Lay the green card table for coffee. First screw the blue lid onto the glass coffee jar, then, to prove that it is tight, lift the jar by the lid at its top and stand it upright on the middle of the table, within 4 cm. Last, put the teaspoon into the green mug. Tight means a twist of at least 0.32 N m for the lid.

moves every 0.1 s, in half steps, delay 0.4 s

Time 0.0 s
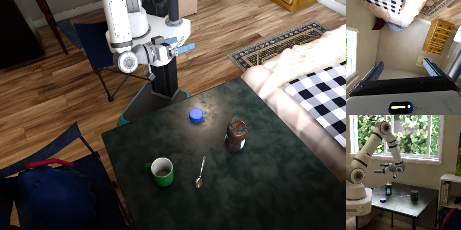C553 R504640435585511551448534579110e449554451

hold
R501504498496498501500
R503510499487494502500
R503520497475488504500
R506528494466482505500
R507538492458478506500
R508544490451472508496
R507546487447468507500
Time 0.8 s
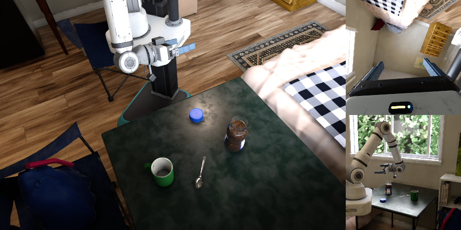C553 R504643435583517553445540573110e449554451

R507548487446464504500
R507548486448462503500
R507546486450462504500
R507546486453460502500
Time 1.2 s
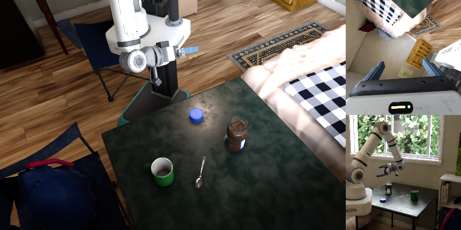C553 R505651433571540559431557544106e453553452

R505546485453456502497
R505546485455454501500
R506544483458454500500
R506544483458452500496
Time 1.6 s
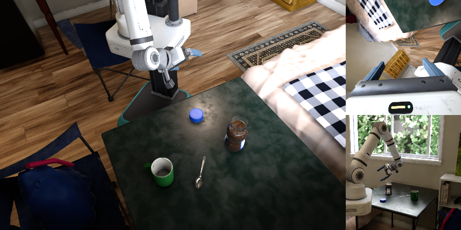C553 R507661430553562558424565501106e459554453

R506544483460450501500
R508542484462450499500
R507542481465448498500
R507544481466446499500
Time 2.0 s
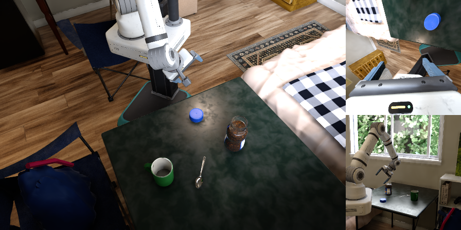C553 R508672426532581549434556451104e465555453

R507544481468446499497
R508544484468446499500
R509544482470444500500
R509546482472442501500
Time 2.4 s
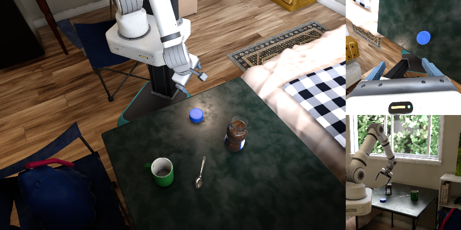C553 R510681422517592537460540418099e471557454

R509548482475442500500
R509550482475442500500
R508554484477442500497
R508558484479444499500
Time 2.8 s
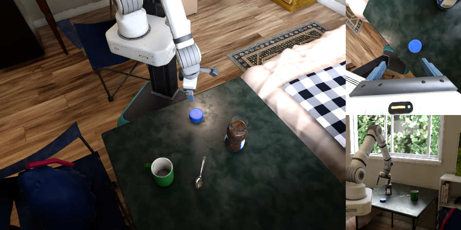C553 R512689418506597523493524403099e477559453

R507562487482448498500
R503554491484460498500
R501542496490474499500
R501524498494486500500
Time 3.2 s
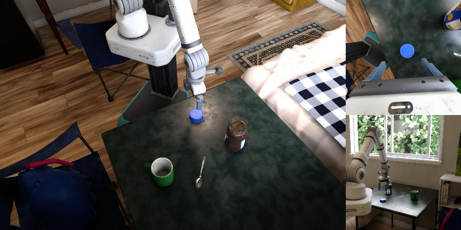C553 R513700415500600508533508406097e484564451

R500510500
hold
hold
hold
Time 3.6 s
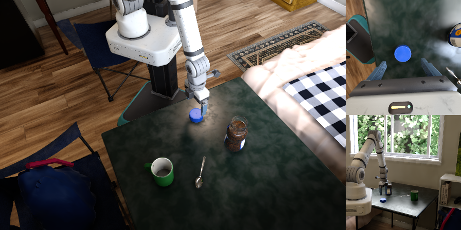C553 R514709413500600500553500415096e488569448

R500508500500500500497
R499520502500500500490
R501542504
R502558507500500500492
R502562507
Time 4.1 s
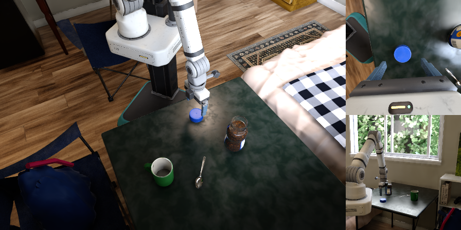C553 R514710414500600500553500415095e488570448

R501556504500500500497
R500540500
R500526500
R500512500
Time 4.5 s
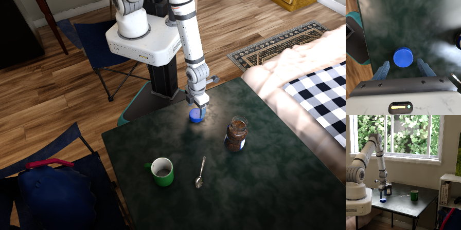C553 R514721415500600500553500415078e492577444

hold
R500500500
R500500500500500500477
hold
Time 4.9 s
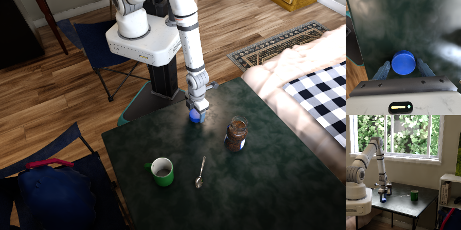C553 R514727415500600500553500415075e494582441

hold
hold
hold
hold
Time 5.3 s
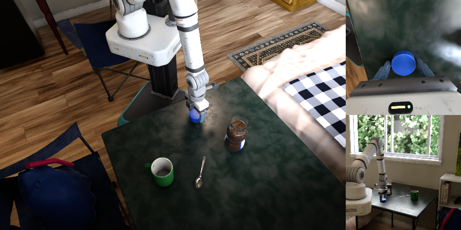C553 R514727415500600500553500415065e494582441

R500488500
R500472500500496500500
R499446502502486501500
R499424502502474501500
R500406500502464501500
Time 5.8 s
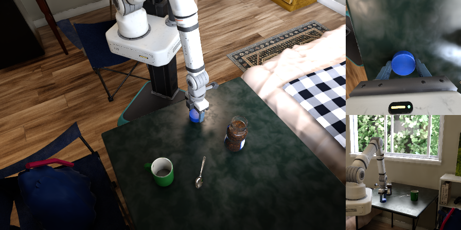C553 R514727415500600500553500415064e494582442

R501396498502458501500
R505392493502456501500
R513394488501454498500
R526404473501452498500
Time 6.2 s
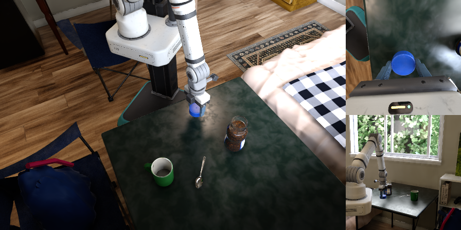C553 R514712415499600500567501426064e489571448

R542418458500450500500
R559442440502454501500
R569464429502460501500
R573484424502468501500
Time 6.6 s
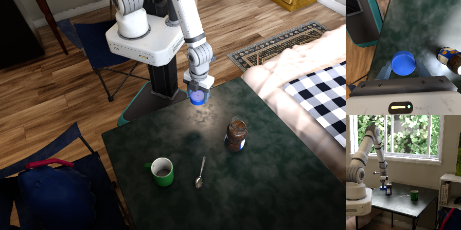C553 R517690412500600501587500451064e482559457

R576496423500472500500
R576500423499472497500
R574502422499474497500
R568504426499476497500
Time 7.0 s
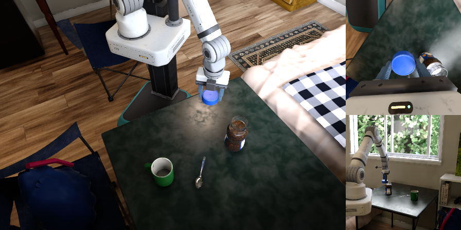C553 R530681399498600502598502479064e487564454

R560510438497480497500
R539516461497488497500
R519518481497494497500
R506512494
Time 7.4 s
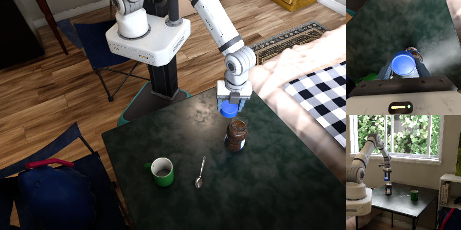C553 R547682381499600501600501500064e495579445

hold
hold
hold
hold
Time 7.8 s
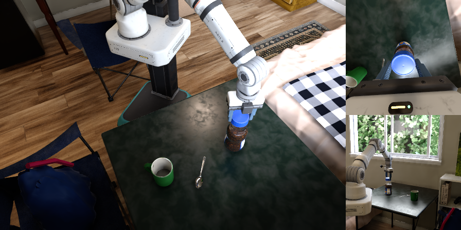C553 R551685377500600500600500504064e498586442

R500504500
R501506498
R501506498
R501506498
R500512500
R500516500
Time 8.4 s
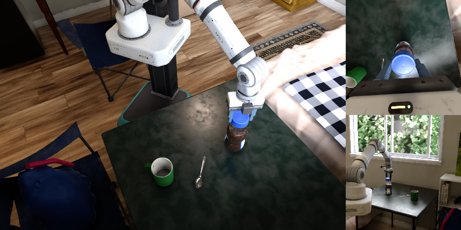C553 R551685377500600500600500504064e498586442

R500512500
hold
hold
R500506500
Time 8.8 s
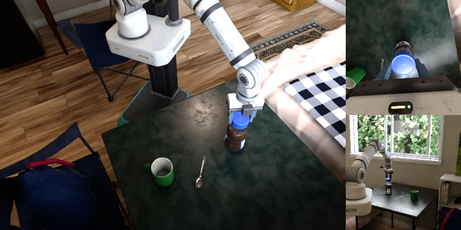C553 R551687377500600500600500504064e498587441

R500514500
R500518500
R500516500
R499514502500508500500
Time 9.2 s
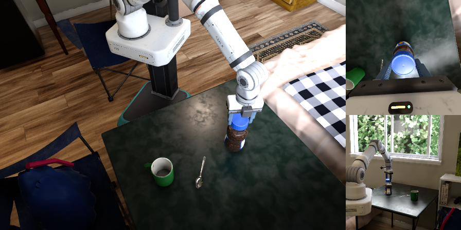C553 R551689377500600500600500504064e499588441

R497516501502522501500
R498520499502556501500
R497522501502590501500
R497524501502610501500
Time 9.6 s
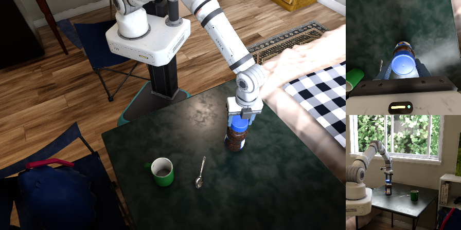C553 R551691377500600499600500502064e499589440

R497524501502614501500
R497526501500616500500
R498528499500616500500
R498530499500614500500
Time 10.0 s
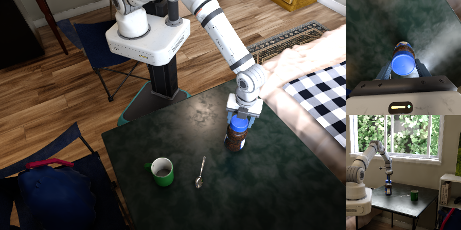C553 R551691377500600499587500450064e499590440

R498532499500614500500
R498532499500614500500
R498534499500616500500
R498536499500616500500
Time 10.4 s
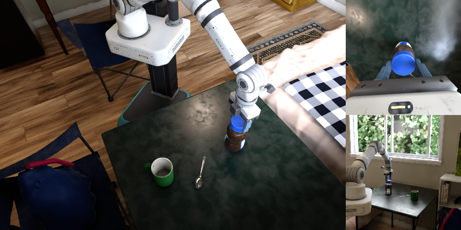C553 R551691377500600500513500401064e499590440

R498538499500614500500
R498540499500614500500
R498540499500614500500
R498542499500616500500
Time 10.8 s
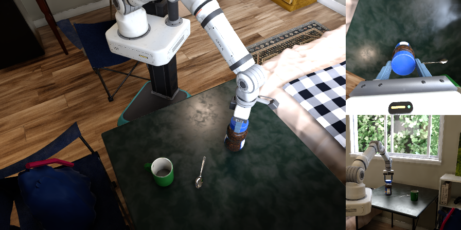C553 R551691377500600500445500416064e499590440

R498544499502616501500
R498546499501614503500
R498548499501614503500
R496550499502614501500
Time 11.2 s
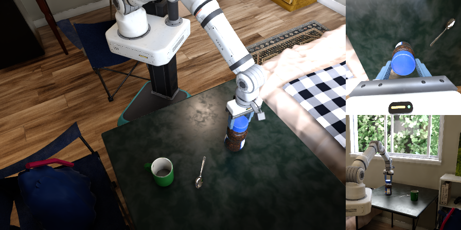C553 R551692377500600500402500482064e499590440

R496550499502616501500
R496552499501616503500
R496554499501614503500
R496554499502614501500
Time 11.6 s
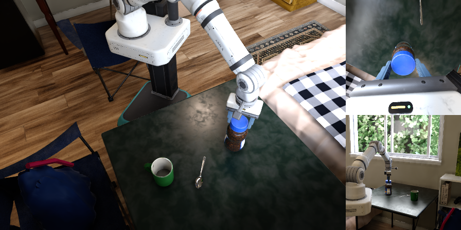C553 R551692377501600500419501558064e499591440

R496554501502608501500
R496554501502572501500
hold
hold
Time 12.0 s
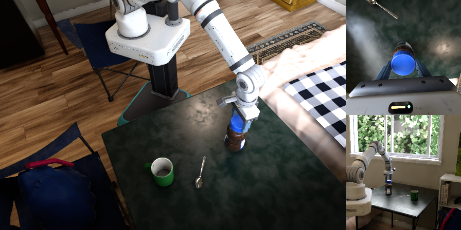C553 R552692377501600499496501600064e500591440

hold
R497540503
R499524504
R499490504501502503500
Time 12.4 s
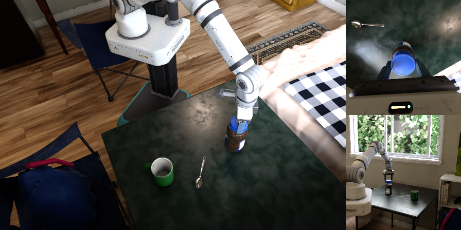C553 R551692377501600499516500599064e499591440

R497450501501496503500
R492410487502482501500
R483396471501468498500
R468424440502462501500
R454460414504464501500
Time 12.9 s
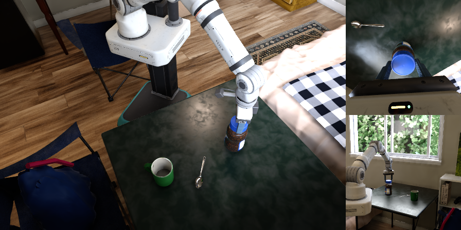C553 R551691377500600500516500599064e499588441

R446488400502466501500
R447500399500468500500
R451518404496464499500
R456540415497462497500
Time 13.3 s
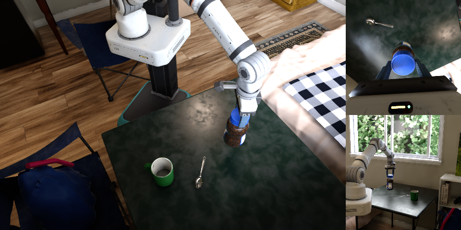C553 R547674369499600502494498600064e494589437

R471564443497466497500
R487574476496472499500
R499562497498482499500
R501538503500492500500
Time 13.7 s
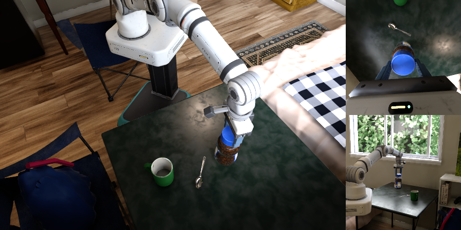C553 R536676348499600501469498595064e490607425

R500522500
R502514501
hold
hold
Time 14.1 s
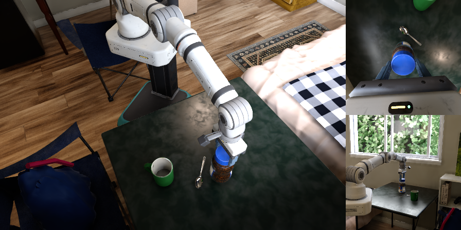C553 R533690343500600500453500589064e489616423

hold
R500498500
hold
hold
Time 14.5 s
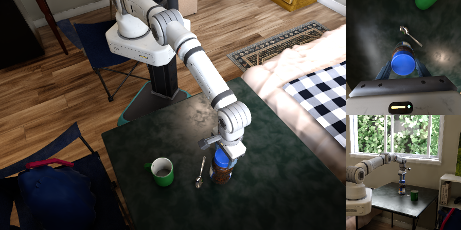C553 R533692343500600500453500588064e489617423

hold
R500496500
hold
hold
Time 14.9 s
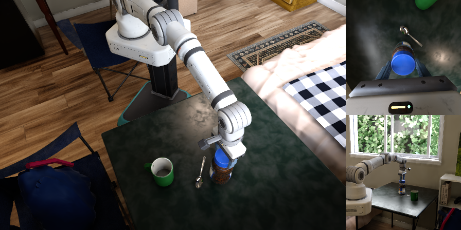C553 R533692343500600500453500588064e489617423

hold
hold
R499500502500500500519
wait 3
R500500500
hold
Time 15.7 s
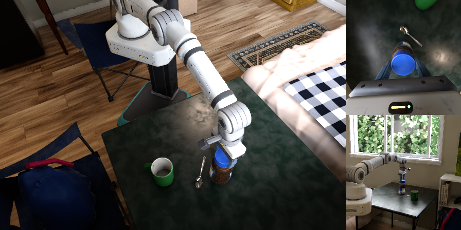C553 R533692343500600500453500588066e489617423

hold
hold
R502492501
R502480501
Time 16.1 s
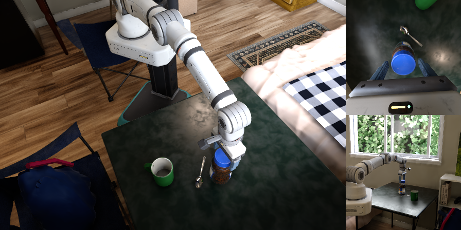C553 R533692343500600500453500588083e489617423

R499452502497496501500
R494434504494494504491
R481444517487488512500
R465474532481484523500
R456492542477478528500
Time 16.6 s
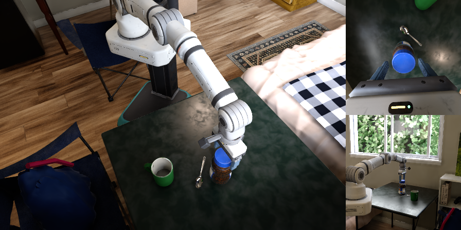C553 R533685343499600499452500588083e489615423

R449502548473470529500
R445512553469462527500
R448524552471458524476
R458538542472456520473
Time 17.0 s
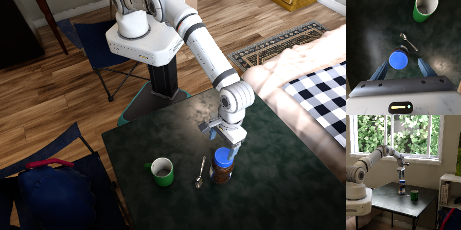C553 R527680348487598487443503582083e489593431

R471554528477460517500
R484564516482466515485
R493572502483472513500
R498580493483474511494
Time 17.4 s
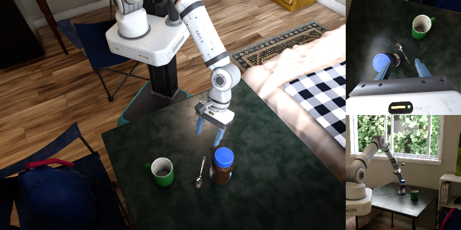C553 R517684357479589461421508561056e488577442

R504590489487476508500
R507596486489478507497
R507594486492484506500
R507584486492490504500
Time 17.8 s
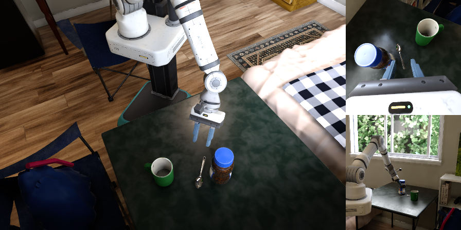C553 R515699359481582445409507541035e491581440

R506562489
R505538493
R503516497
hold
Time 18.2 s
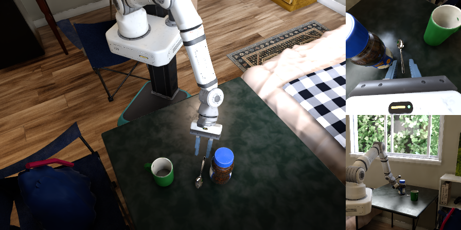C553 R517718356485577438405505529032e496596434

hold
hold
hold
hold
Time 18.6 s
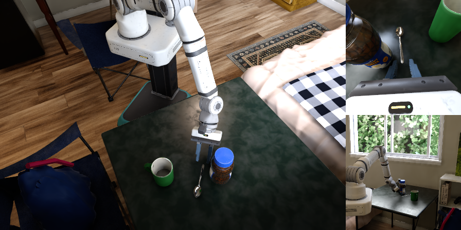C553 R518724355485577438404505529032e497601432

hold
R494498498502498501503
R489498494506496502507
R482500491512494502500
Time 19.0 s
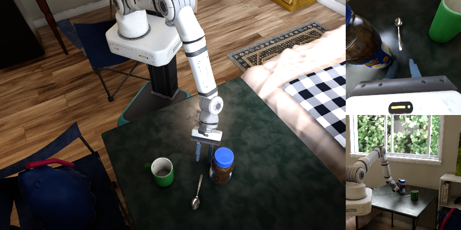C553 R518724355485577438404505529032e497601432

R475500487516490503508
R470498483518488502500
R469498481518488502507
R475500481516488502500
R478500478514488503506
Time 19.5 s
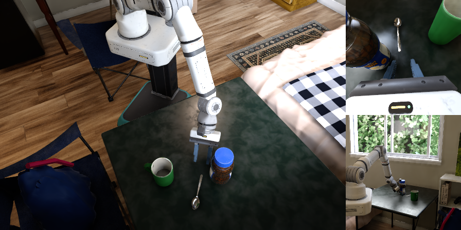C553 R515723354486580442403502526043e493600431

R481500474512488502500
R486502474510488501505
R490502473511488500500
R493500472511490500506
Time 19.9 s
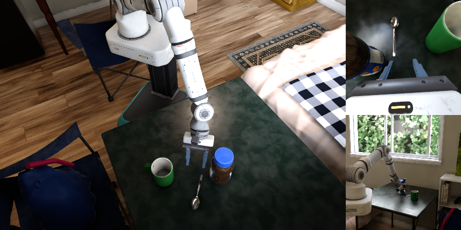C553 R509723350489586451402498517057e487599427

R497500471511490500500
R499502472510490497504
R501502473510490497500
R503502473508492494500
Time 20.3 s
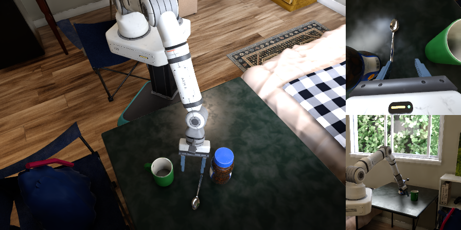C553 R506724344493590457400496509068e483602424

R505502480508492494500
R504500489
hold
R500500500501500498503
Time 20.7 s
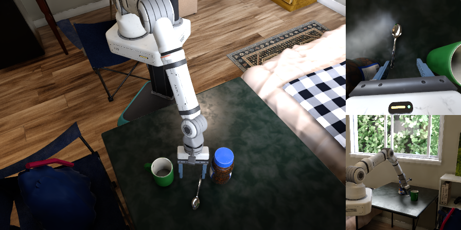C553 R506724338497593463400497502073e480607421

hold
R500500500
hold
hold
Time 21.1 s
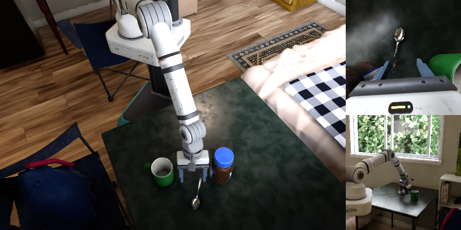C553 R507724336500594466400500499073e479608420

hold
R500500500
R501504498499500502500
R503508497
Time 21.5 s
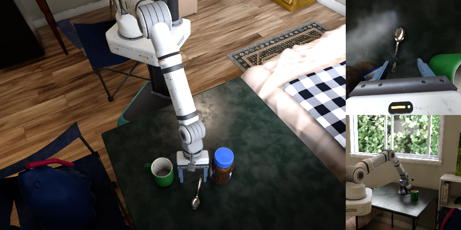C553 R507724336501594466400500500076e479608420

R503510499
R503510499
R500510500
R500512500
R500512500
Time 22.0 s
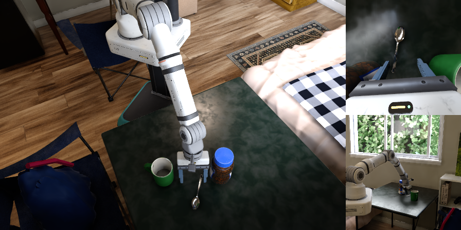C553 R507725336500594466400499499076e480610420

R500512500
R500512500
R500500500
hold
